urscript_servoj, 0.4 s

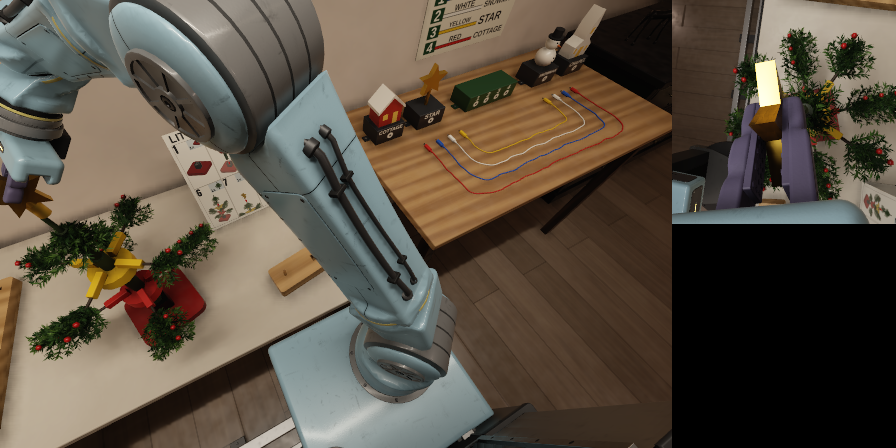R joints -42 23 -11 88 -103 -78 -75, 442 418 493, -21 69 -69, 96 29 1, 11. Torso joints 536. Base. Camera 3 153 810, 49 -25 -83, -46 -89 0
servoj([-0.7251, 0.4029, -0.1858, 1.5367, -1.8062, -1.3673, -1.3055])
rq_move(215)
set_torso([0.536])
set_base([0.000, 0.000, 0.0000])

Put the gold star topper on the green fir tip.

servoj([-0.7240, 0.4558, -0.1817, 1.5013, -1.7960, -1.3491, -1.3350])
rq_move(255)
set_base([0.000, 0.000, -0.0001])
